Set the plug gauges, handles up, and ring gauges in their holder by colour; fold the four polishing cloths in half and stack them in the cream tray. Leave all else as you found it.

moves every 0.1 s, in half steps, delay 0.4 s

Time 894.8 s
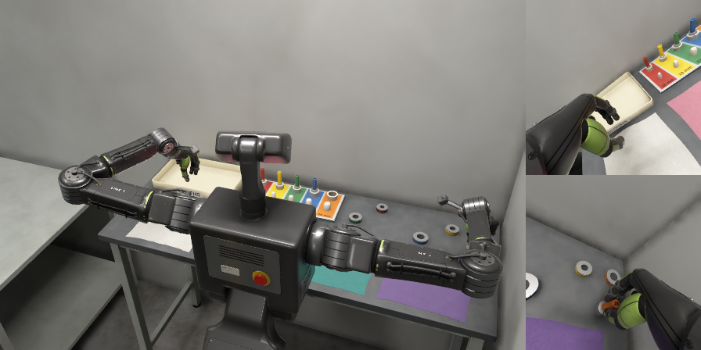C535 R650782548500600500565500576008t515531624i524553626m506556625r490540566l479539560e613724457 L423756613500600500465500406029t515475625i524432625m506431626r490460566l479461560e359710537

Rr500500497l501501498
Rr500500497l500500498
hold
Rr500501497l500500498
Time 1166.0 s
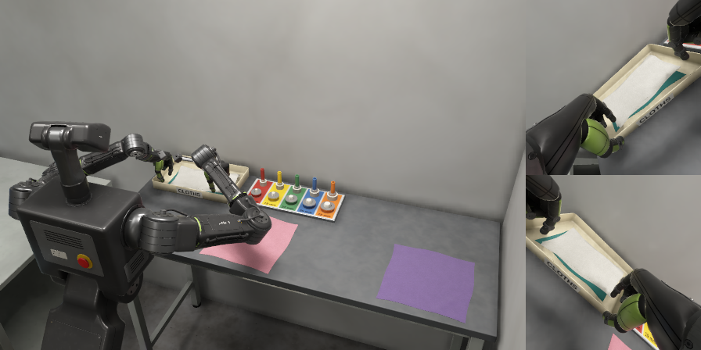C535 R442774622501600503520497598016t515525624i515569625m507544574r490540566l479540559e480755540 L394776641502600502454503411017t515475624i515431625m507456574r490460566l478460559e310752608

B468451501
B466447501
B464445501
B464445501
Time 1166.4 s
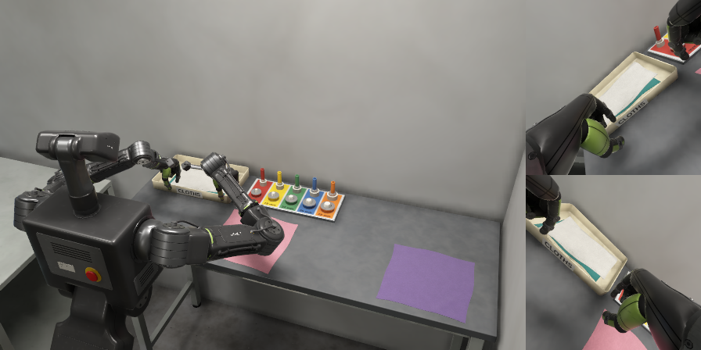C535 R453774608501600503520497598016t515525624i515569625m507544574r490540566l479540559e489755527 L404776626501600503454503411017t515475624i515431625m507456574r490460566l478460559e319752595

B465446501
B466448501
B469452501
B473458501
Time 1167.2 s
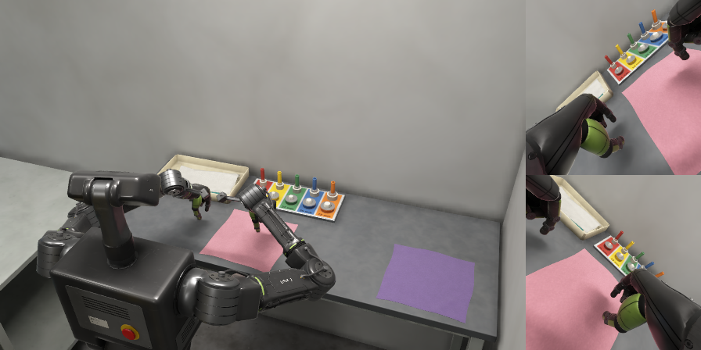C535 R485774565501600503519497598016t515525624i515569625m507544574r490540566l479540559e521755485 L436776582501600503455503411017t515475624i515431625m507456574r490460566l478460559e350752551

hold
hold
hold
R501496494
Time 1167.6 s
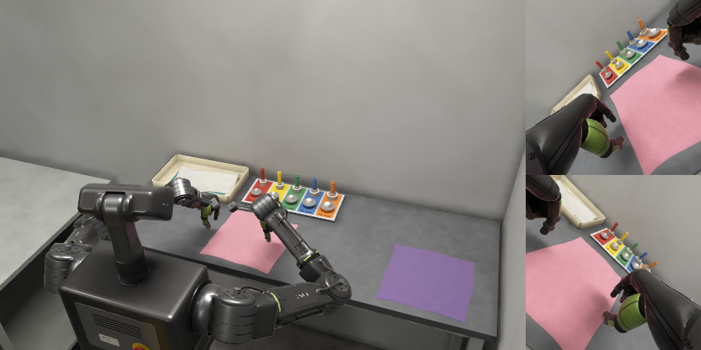C535 R492774554500600503519497598016t515525624i515569625m507544574r490540566l479540559e530755473 L444776572501600503455503411017t515475624i515431625m507456574r490460566l478460559e359752539

hold
hold
hold
hold
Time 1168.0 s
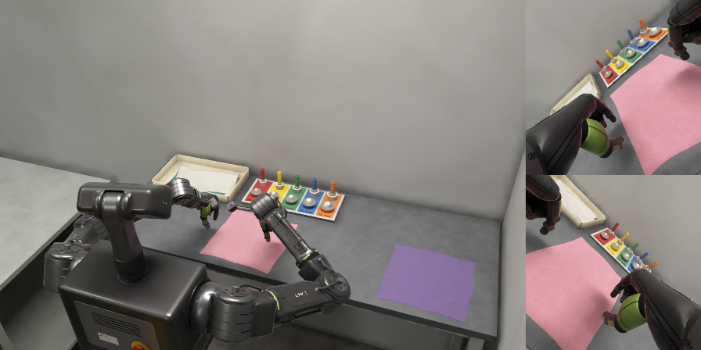C535 R491774555501600503519497598016t515525624i515569625m507544574r490540566l479540559e530755473 L443776573501600503455503411017t515475624i515431625m507456574r490460566l478460559e359752539

R497502493498500500500 L497502495498500500500
R498504488496500501500 L498506489498500502500
R497510483494500501500 L496510487495500503500
R495512479494500501500 L495514483493502505500
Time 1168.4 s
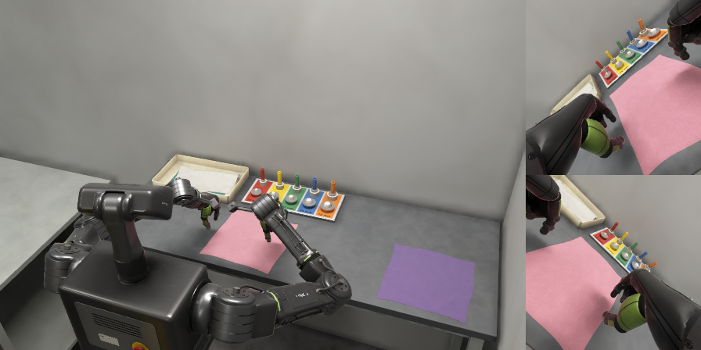C535 R492774555501600503519497598016t515525624i515569625m507544574r490540566l479540559e530755472 L443776572501600503455503411017t515475624i515431625m507456574r490460566l478460559e359752539

R494518473491500503500 L493518481491502505500
R493522468489502502500 L494522477489500506500
R493524466488502502500 L492526474487500506500
R494526464486500502500 L492528474487502506500
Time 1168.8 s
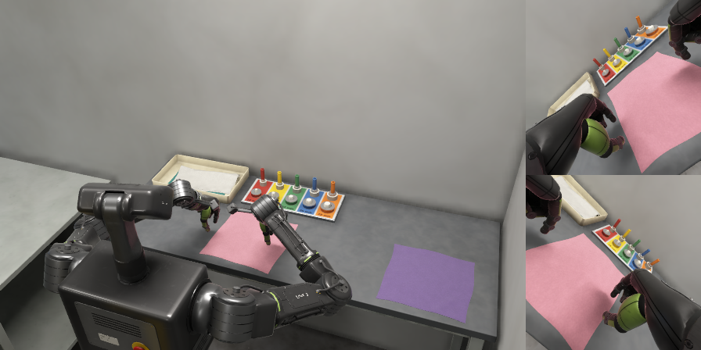C535 R491777551500600499519501598016t515525624i515569625m507544574r490540566l479540559e530756471 L442778570499600499454499411017t515475624i515431625m507456574r490460566l478460559e359753538

R495528471488500502500 L493530479489502506500
R496528477489500502500 L496528485493500505500
R496526485491500503500 L498524489495500503500
R495522491 L497520493496500501500
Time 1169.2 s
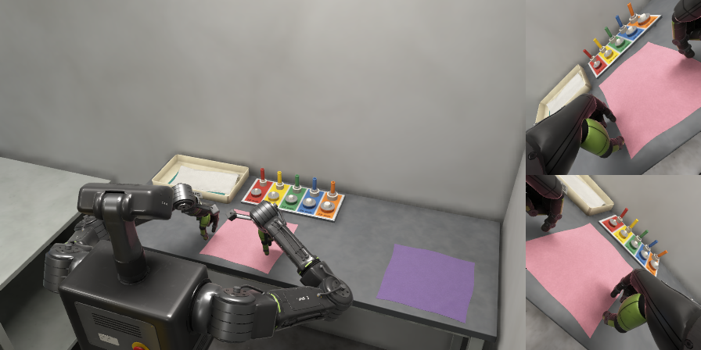C535 R490782544498599490520510597016t515525624i515569625m507544574r490540566l479540559e531758469 L441784565495599490454489412017t515475624i515431625m507456574r490460566l478460559e359755537

R495516493498500500500 L499514496
R497510495498500500500 L498508498
R498506498 L498504498
L498502498
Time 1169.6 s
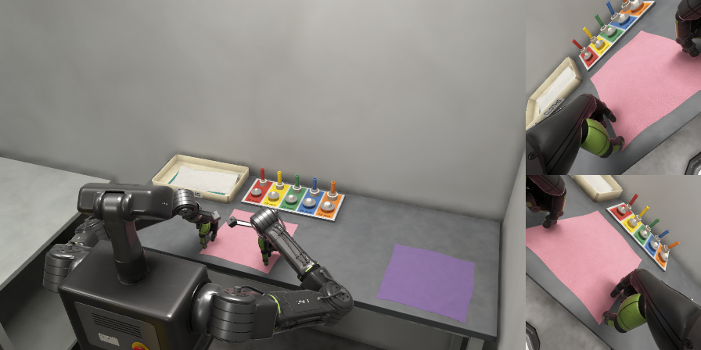C535 R489788541497599484520516597016t515525624i515569625m507544574r490540566l479540559e531760467 L440790562492599485454483413017t515475624i515431625m507456574r490460566l478460559e359757536

R500500498 L498500498
hold
hold
hold
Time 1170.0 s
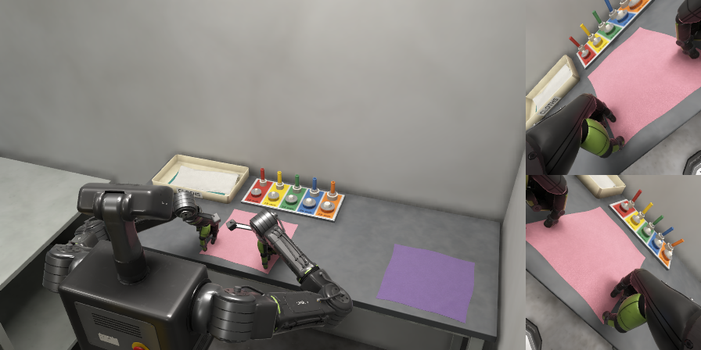C535 R489790540497599483520517596016t515525624i515569625m507544574r490540566l479540559e530761467 L440792562492599485454483413017t515475624i515431625m507456574r490460566l478460559e359758536

R498498498
R498500498 L500500498
R498502498 L500502498
L498502498
R500502498 L498502498
hold
R499504496 L499502496
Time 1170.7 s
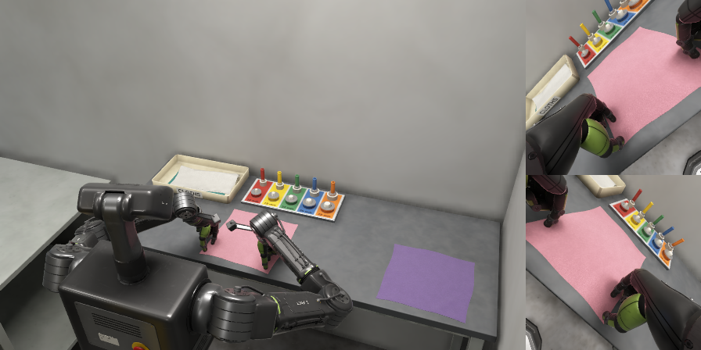C535 R489791540497599483520517596016t515525624i515569625m507544574r490540566l479540559e530761467 L440792562492599485454483413017t515475624i515431625m507456574r490460566l478460559e359758536

R497502493 L497502493i500501500
R496502489 L494502487
R494502485 L493504481498500502500
R493502481 L490504476
R492502476 L487502471
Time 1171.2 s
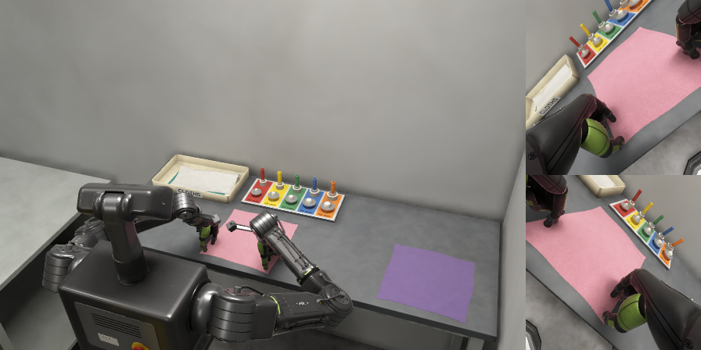C535 R489791540497599484520517597016t515525624i515569625m507544574r490540566l479540559e530762466 L440792562492599486454484413017t515475624i515430625m507456574r490460566l478460559e359758536

R490502474 L487502467i500504500
R488502474i500497500 L487504467i500505500
R490502476i501497500 L487502469
R491502478 L489504472i501506499
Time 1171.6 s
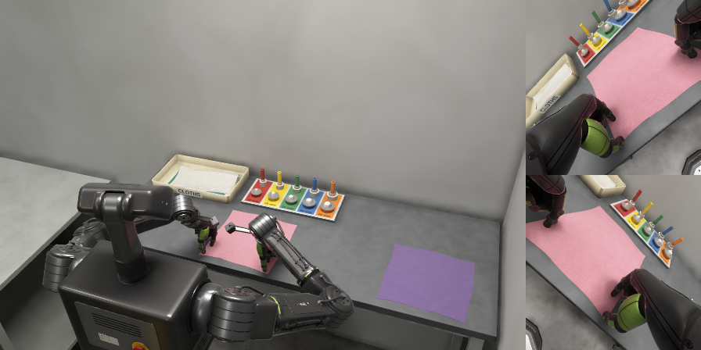C535 R488791537497599484520516597017t515525624i515571626m507544574r490540566l479540559e531762465 L438792558492599485454483413018t515475624i515429626m507456574r490460566l478460559e357759535

R493502481 L489504478
R494502487i500496499 L493502483
R496502489i500496499 L494502489i501503499
hold
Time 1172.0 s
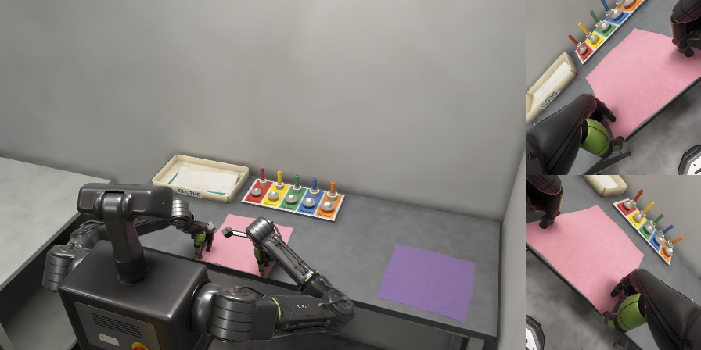C535 R486791533497599484520516597017t515525624i515570626m507544574r490540566l479540559e532763463 L436792552492599485454484413017t515475624i514431626m507456574r490460566l478460559e355760534

L497502493
Li500501500
Li500501500
hold
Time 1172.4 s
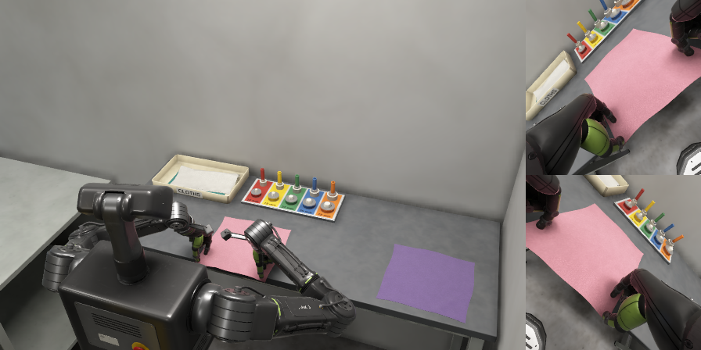C535 R485791531497599484520517597016t515525624i515568625m507544574r490540566l479540559e532763462 L435792550492599485454483413016t515476624i515433625m507456574r490460566l478460559e354761533

Ri500499500 Li499500500
R497498495502500500500 L499498496502500498500
R497492491504500499500 L497490491505500497500
R496488489509500497500 L494488489509500495500
R492492487515500496500i500501500 L494492485511500494500i500499500
R489498482519500497500 L493500481515500492500
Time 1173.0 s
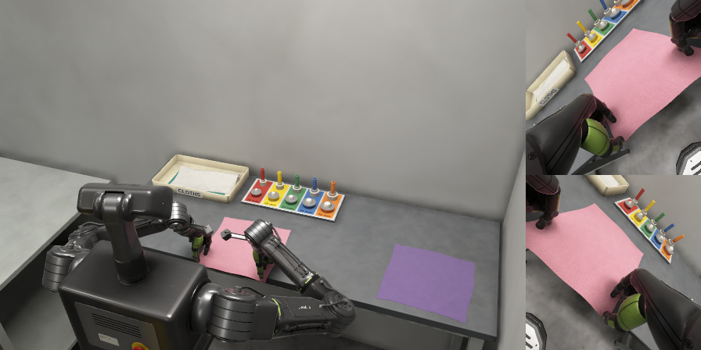C535 R485791531497599483520517597016t515525624i515568625m507544574r490540566l479540559e532763462 L435792550492599485454483413016t515475624i515433625m507456574r490460566l478460559e354761533

R488502478523500496500 L491502478520500489500
R489504478525500494500 L491504478524500488500
R489504480527500494500 L491506480525500486500
R492506485529500495500 L494506485527500486500
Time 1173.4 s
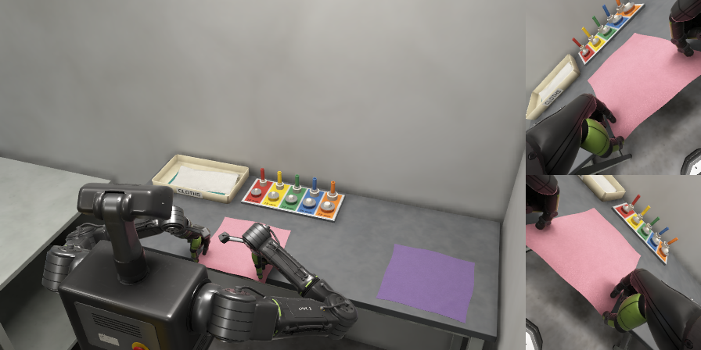C535 R484790529499600492520508598016t515525624i515568625m507544574r490540566l479540559e533764458 L435791548496600492454491412016t515475624i515432625m507456574r490460566l478460559e351762532

R496506489530500493500 L495506491527500486500
R497506491530500493500 L497506493527500486500
R497506493529500495500 L495508493527498484500
R497508491529500495500 L495508491527498484500
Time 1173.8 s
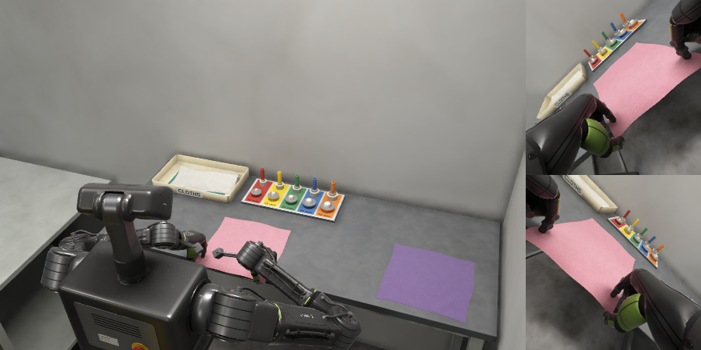C535 R482791525502599512520488597016t515525624i515568625m507544574r490540566l479540559e535768449 L433793544505599510454512412017t515475624i515432625m507456575r490460566l478460559e345766527

R497508491530500493500 L497506491527500486500e478514476
R499506494530500493500 L497506495527500486500e479512478
R501508496530500493500 L498508500527500486500
R500508498530500493500 L498508500527500486500
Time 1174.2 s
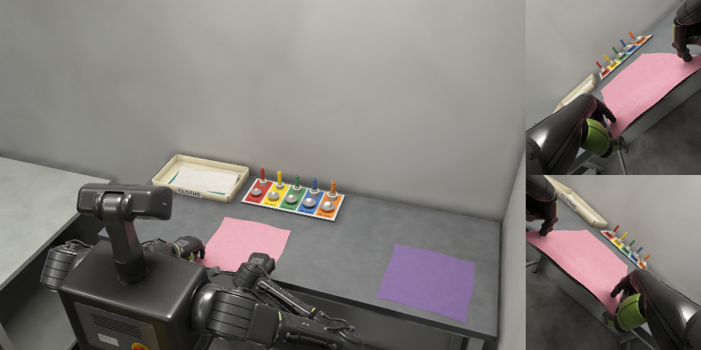C535 R482792525507594533519466592016t515525624i515568625m507544574r490540566l479540559e535771440 L433794543516594530456534417017t515475624i515432625m507456575r490460566l478460559e339770521

R500506500530500493500e493508470 L498506500527500484500
R500506500532500493500 L500506500527500484500
R500508500531500495500 L500508502527498486500
R500508502529500495500 L502508502527498486500
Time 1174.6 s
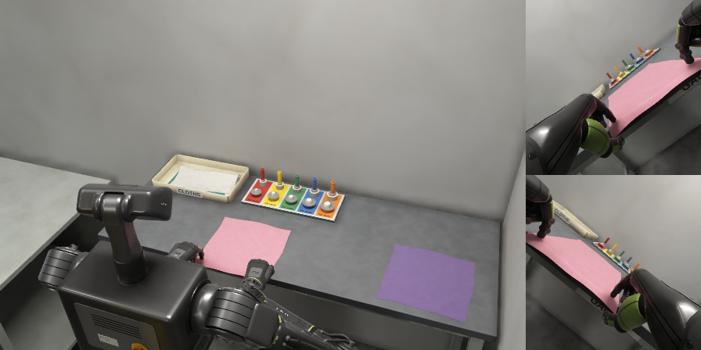C535 R482794524511586550517448584016t515525624i515568625m507544574r490540566l479540559e534773433 L433795543524586546460552424017t515475624i515432625m507456575r490460566l478460559e336772517

R501506504525500494500 L501506504524500488500
R501504506523500496500 L501504506520500489500
R501504506519500495500 L501504506518500491500e504504499
R501502504515500496500 L501502504513500492500
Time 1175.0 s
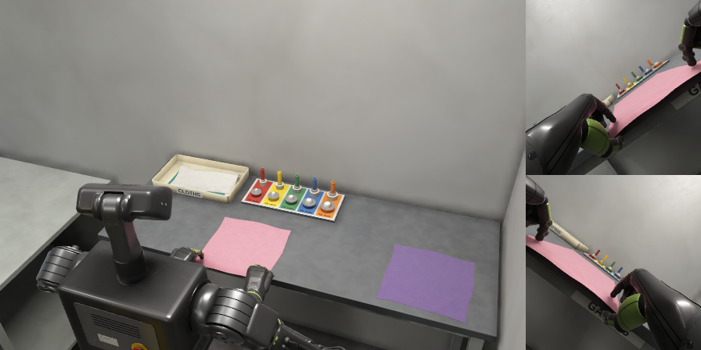C535 R482795525514572568515430570016t515525624i515568625m507544574r490540566l479540559e532776426 L433797544533572562467570436017t515475624i515432625m507456575r490460566l478460559e334776512

R502500502511500498500 L502500502509500495500
R500500502506500499500 L502500502505500497500
R500500500
L500500500502500498500
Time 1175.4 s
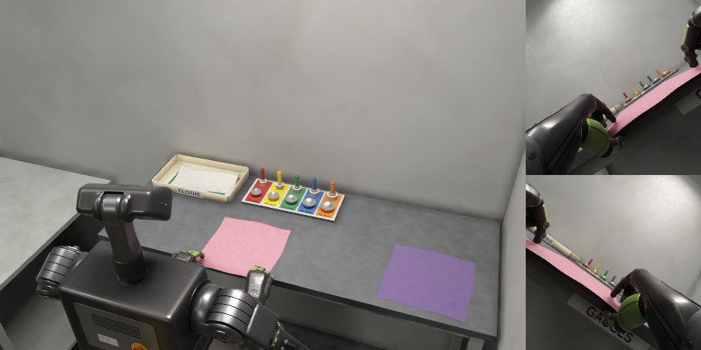C535 R482796527517557580511418556016t515525624i515568625m507544574r490540566l479540559e529779424 L434798545538557573473582450017t515475624i515432625m507456575r490460566l478460559e334778509

hold
hold
hold
hold
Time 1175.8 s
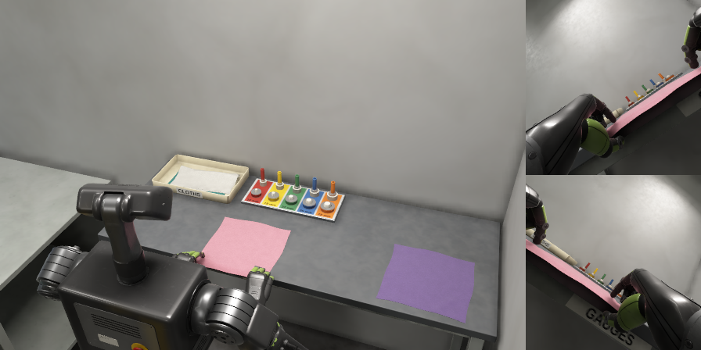C535 R482796527517554583511416553016t515525624i515568625m507544574r490540566l479540559e528779424 L434798546540554574475584452017t515475624i515432625m507456575r490460566l478460559e335778509

hold
R500500502 L500500502
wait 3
R500498500t500506500i500496500 Lt500495500i500504500
R500496500 L500496500
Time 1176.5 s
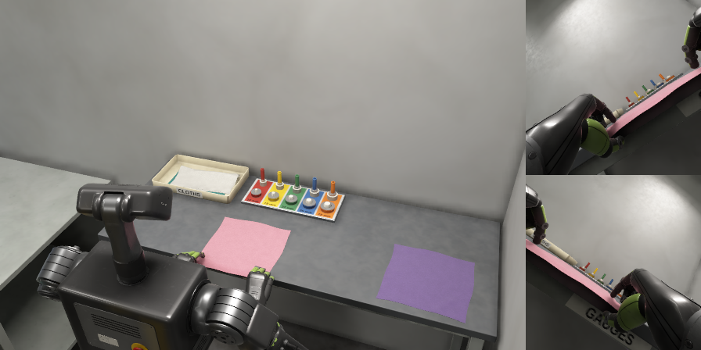C535 R483796528517554583511416553016t515525624i515568625m507544574r490540566l479540559e528779424 L434798546540553575475585453017t515475624i515432625m507456575r490460566l478460559e335779509

R500494500t500505500i500496500 Lt500495500i500504500
R500494500t500505500i500496500 L500494500t500495500i501504500
R500494500t500505500i500496500 L498494500t500496500i501504500
R498492498t500505500i500496500 L498492498t500495500i501504500
R499492496t500505500i500495500 L498492498t500500499i500504500
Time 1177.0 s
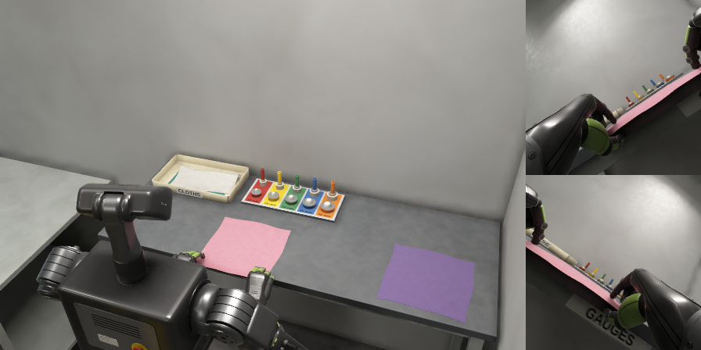C535 R483796528517554583511416553010t515530625i515565625m507544574r490540566l479540559e528779424 L435798546540553575475585453011t515471624i515435625m507456574r490460566l478460559e335779509

R499494496t500505500i500496500 L498492498i500504500
R498492498t500505500i501495500 L499492496t500502500i500504500
R498492498t500505500i501495500 L499492496i500504500
R500492498t500506500i501495500 L498492498i501504500
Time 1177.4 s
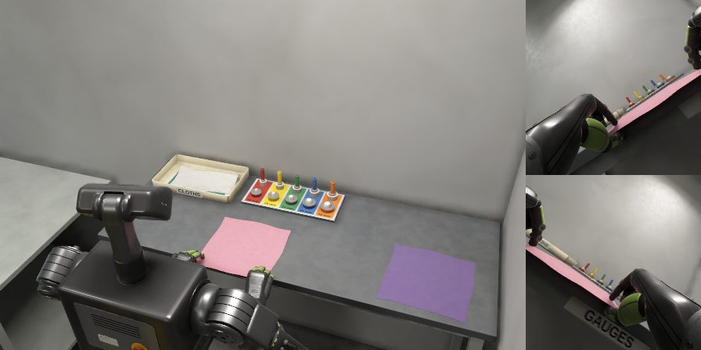C535 R482795528517554583511416553002t515535625i515561625m507544574r490540566l479540559e528779424 L434797546540553575475585453004t515467625i516439625m507456574r490460566l478460559e335778509

R500492498t500502500i500495500 L498492498i501504500
R500492498t500501499i501494499 L500492498i501504500
R500494500i501493498 Li500504500
R498496500t500506498i500496499 L500496500i500504499
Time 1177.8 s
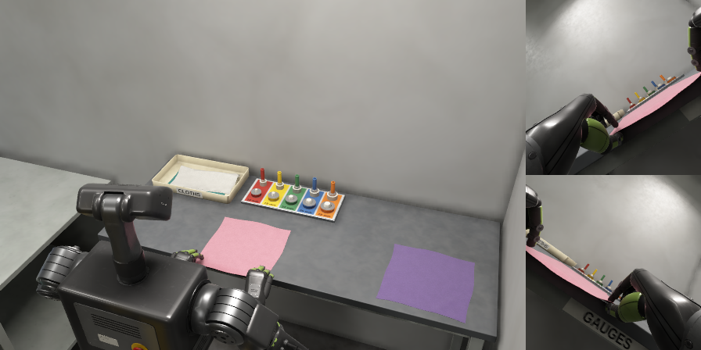C535 R482794527517554583511416553000t515540625i516555626m507544574r490540566l479540559e529779424 L434795546540553575475585453004t515469624i516444625m507456574r490460566l478460559e334778509

R498496500t500512496i501491497m500500498r500500499l500500499 L500496500i501505499
Rt501517495i502486495m500500497r500500497l500500497 Lt500492498i501505498m500500499
Rt502519494i503484494m500500497 Lt501486497i502508497m500500497r500500498l501500498
Rm500500497r500500497l501500497 Lt501482495i502512495r500500497
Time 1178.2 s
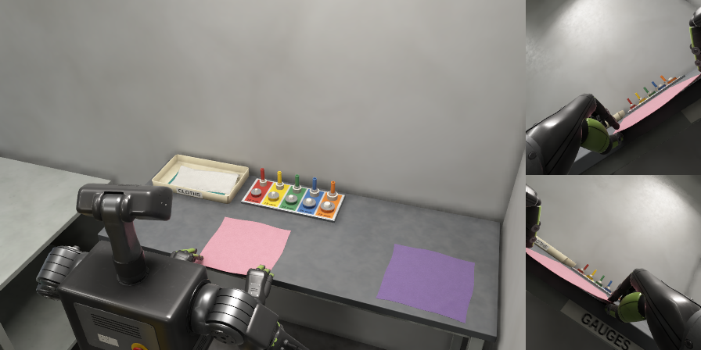C535 R482793527517554583511416553000t515538625i516552626m507544574r490540566l479540559e529778424 L434794545540553575475585453001t515469625i517450625m507456574r490460566l478460559e334778509

Rm500500497r500500497 Lm500500497l501499497
Rt501518493i502483493m500500497l500501498 Lt501484495i502514493m500500497r500500497
Rm500500497r500500497l500500498 Li503514494m500500497r500500497l501500498
Rm500500497l500500498 Lm500500497l500500498
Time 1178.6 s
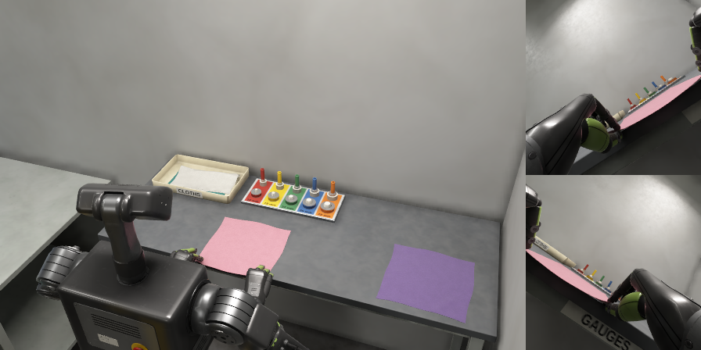C535 R482792527517554583511416553000t515540625i517552626m507544571r490540563l479540557e529778424 L434794546540553575475585453000t516465624i518452625m507456572r490460564l479460558e334778509

Rm500500497r500501497l500501498 Lm500500497r500500497l500500498
Rm500500497l500501498 Lm500500497l500500498
Lm500500497r500499497l500499498
R500496500m500501498r500501499l500501499 Lm500500497l500499498
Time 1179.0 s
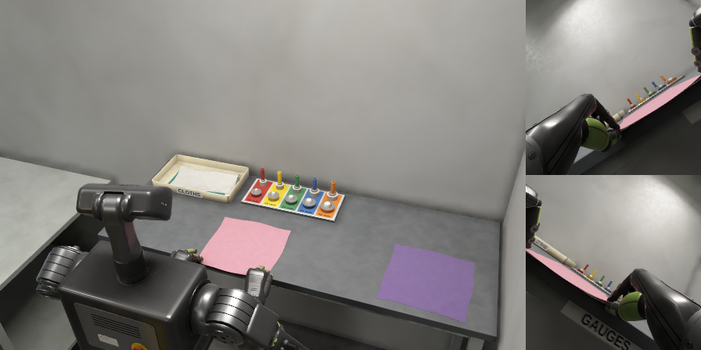C535 R482792527517554583511416553000t516540625i517553626m507544567r490540559l479540554e529778424 L434794546540553575475585453000t514464624i517452624m507456568r490460561l479460555e334778509

R500492500l500501499 L498492500l500499498
R500484500e507494507 L500484500m500499498r500499499
R501478504498500500500r499501499 L501476504498500502500
R504472511496500501500 L504472511493500503500r500499499
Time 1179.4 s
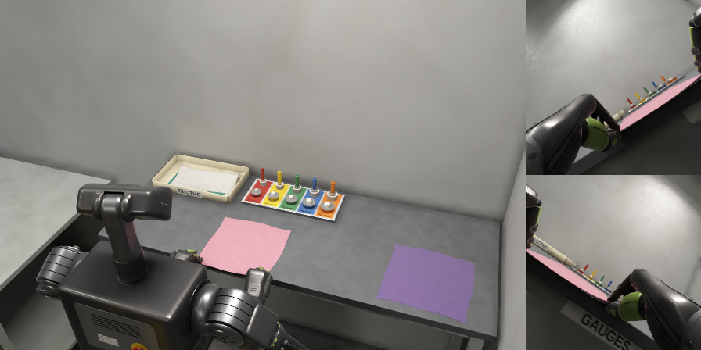C535 R482792527517554583511416553000t516540625i517553626m507544564r490541557l478541552e529778424 L434794545540553575475585453000t514464624i517453624m507456564r490459557l478459552e334778509

R507466517491500503500r500501499 L507466519491500505500r500499499
R508460524489500502500 L508460524489500506500
R510456526488500502500 L508456526488500508500e511476532
R510454526486500502500 L510456526487500508500e514474535
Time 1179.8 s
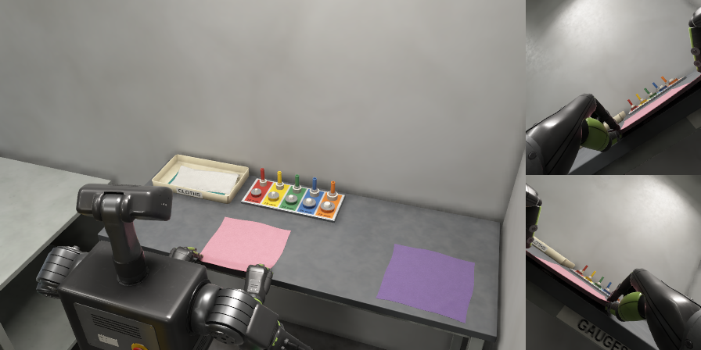C535 R483789528517555582511416554000t516540625i517553626m507545563r490542556l478542551e530777425 L434790546539554574475584452000t514464624i517453624m507455563r490458557l478458551e334777510

R509460522488500502500 L508460524489500506500e513478529
R507468517491500503500 L507466517491500505500e511484522
R504476513494500501500 L504474513493500503500e509488518
R503482509496502501500 L503482507496500501500e506490513
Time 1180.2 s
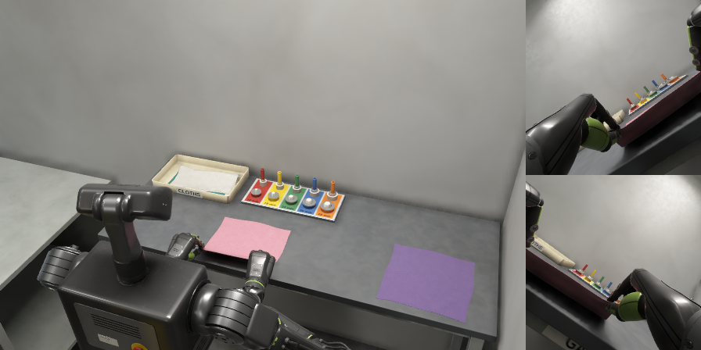C535 R485779533516563576512422562000t516540625i517553626m507545563r490543556l478542551e533774432 L437781552536564568470577444000t514464624i517453624m507455563r490457556l478458551e336772517

R501488504 L502490502498500502500e505494507
R502492500498500500500 L500492502
R500496498
hold
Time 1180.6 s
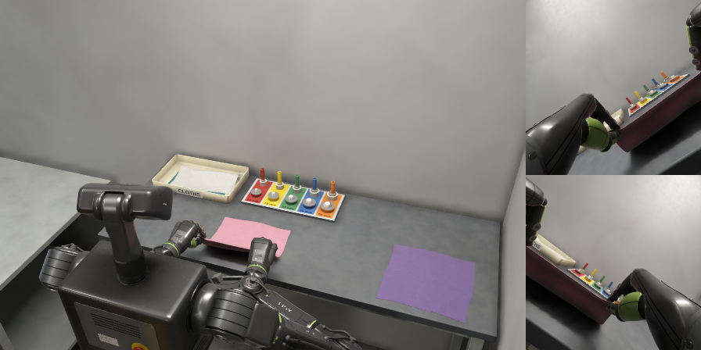C535 R486775537515567572514426566000t516540625i517553626m507545563r490543556l478542551e534772437 L438776555534568565469573440000t514464624i517453624m507455563r490457556l478458551e338769521

hold
hold
hold
hold
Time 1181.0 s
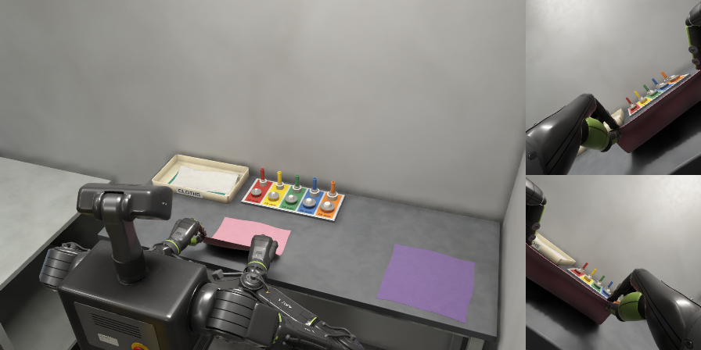C535 R486774537515568572514427566000t516540625i517553626m507545563r490543556l478542551e535771438 L438775556534568565468573439000t514464624i517453624m507455563r490457556l478458551e338769521

hold
R500492502 L502494502
R503486507498500502500 L503486507498500502500
R506480513496500501500 L506480513495500503500
R507474517494500501500 L507474517493500503500
R508468524491500503500 L509468522493500503500
R510464528491500503500 L510462526493500503500
R511460532489500502500e509470544 L511458530491500505500
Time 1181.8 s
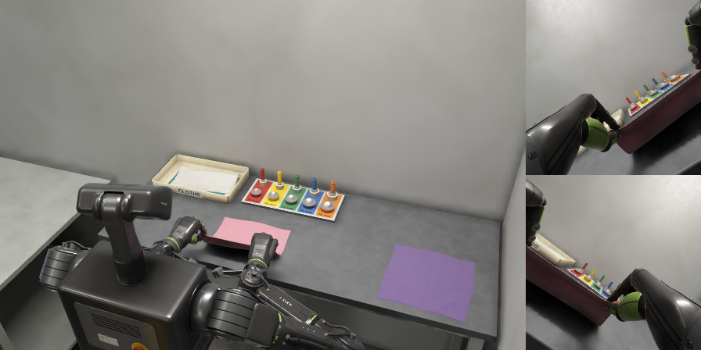C535 R487772538515569571514428567000t516540625i517553626m507545563r490543556l478542551e535771439 L439774557533570564468572438000t514464624i517453624m507455563r490457556l478458551e339768522

R511456532489500502500e511466546 L513456531491500507500
R511454532489500502500 L515454531491500507500
R511454532489500502500 L513454531491500505500e521462530
R511452530489500502500 L511452528491500505500
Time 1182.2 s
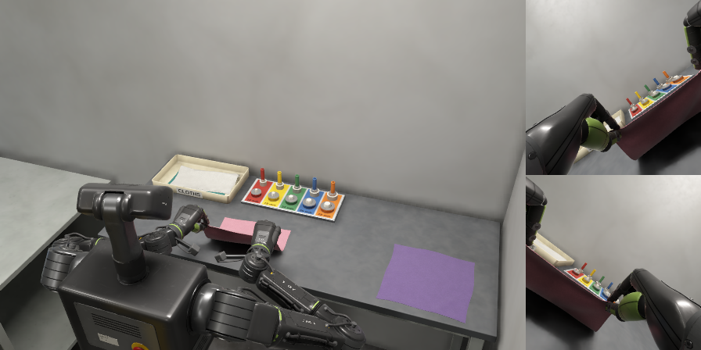C535 R489765545514574566515433573000t516540625i517553626m507545563r490543556l478542551e536766448 L441766564531574559466567434000t514464624i517453624m507455563r490457556l478458551e343763528

R510452528489498502500 L510452526491502505500
R508452524489498502500 L510452524491502505500
R507450521491500503500 L509450522491500505500
R507446519491500503500 L507448517491500505500
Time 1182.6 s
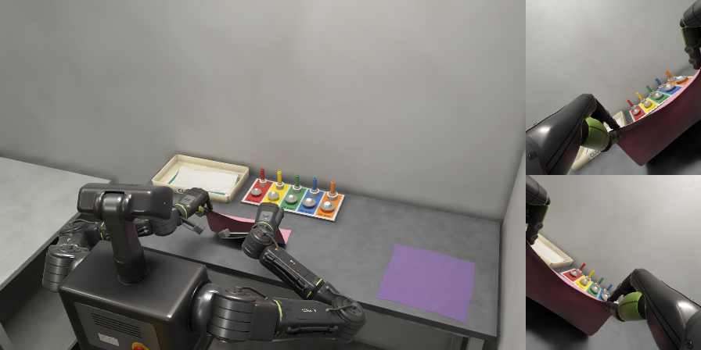C535 R491757551513579560516439577000t516541625i517553626m507545563r490543556l478542551e537760455 L444758570528579555463561430000t514464624i517453624m507455563r490457556l478458551e347757533

R506446515491500503500 L506446515493500503500
R504444511492500501500 L504444511493500503500
R503444509492500501500e497456532 L505444509493500505500e520456515
R503442509492500501500 L503444509493500505500
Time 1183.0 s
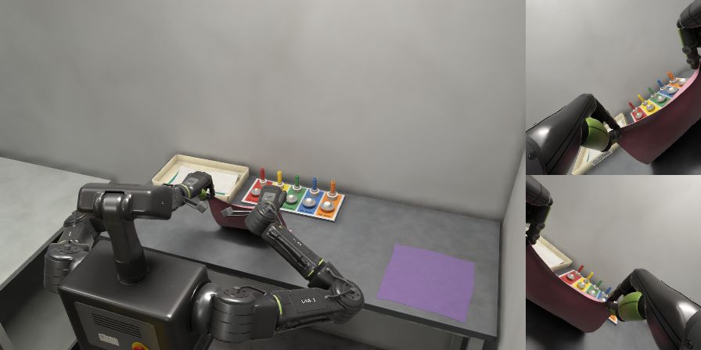C535 R493745557510584553517446582000t516541625i517553626m507545563r490543556l478542551e537752466 L446747576525584548461554425000t514464624i517453624m507455563r490457556l478458551e353748539

R503444509494500501500 L503444509493500503500
R501446506493500503500 L503446507493500503500
R501452504493500503500 L503450505493500503500
R501460504494500501500 L501460504495500503500
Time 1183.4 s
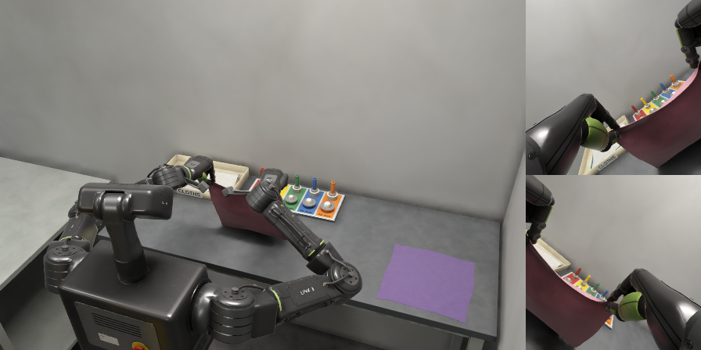C535 R495733560510587547518452586000t516541625i517553626m507545563r490543556l478542551e536742472 L447735578522587543459548423000t514464624i517453624m507455563r490457556l478458551e358739543

R501468504 L501468504498500502500
R500474502498500500500 L500476502498500502500
R498482500 L500482500
R498488500
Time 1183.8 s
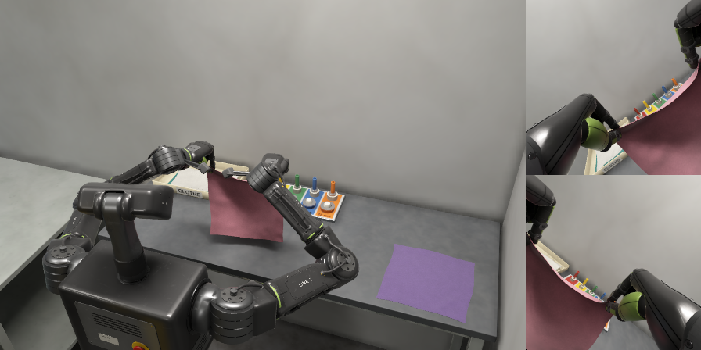C535 R495724561508590544518456588000t516541625i517553626m507545563r490543556l478542551e534737477 L448726580520590539458544420000t514464624i517453624m507455563r490457556l478458551e362733544

R500494498500500500500 L498494498
R500496498
hold
L500498498498500500500
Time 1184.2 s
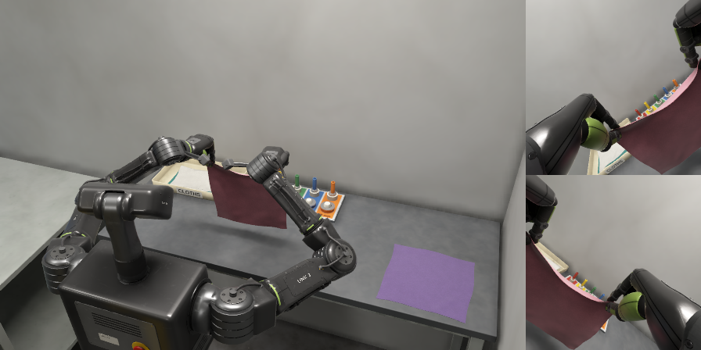C535 R495720562508590542518457589000t516541625i517553626m507545563r490543556l478542551e533733479 L448721581519591538458543420000t514464624i517453624m507455563r490457556l478458551e364729545

hold
hold
hold
hold
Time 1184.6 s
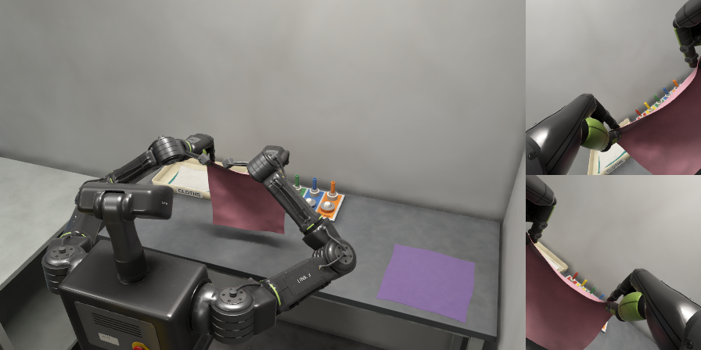C535 R495720562508591542518457589000t516541625i517553626m507545563r490543556l478542551e533733479 L448721581519591538458542420000t514464624i517453624m507455563r490457556l478458551e364729545

hold
L498496498
hold
hold
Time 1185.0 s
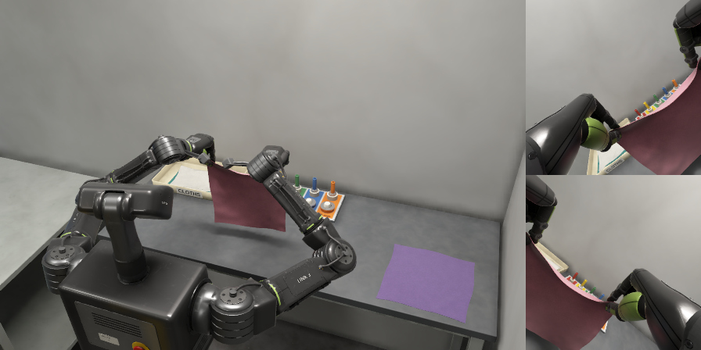C535 R495720562508590542518457589000t516541625i517553626m507545563r490543556l478542551e533733479 L448721581519591537458542420000t514464624i517453624m507455563r490457556l478458551e364729545

hold
L499498496 B501501500
B504506500
B509515500
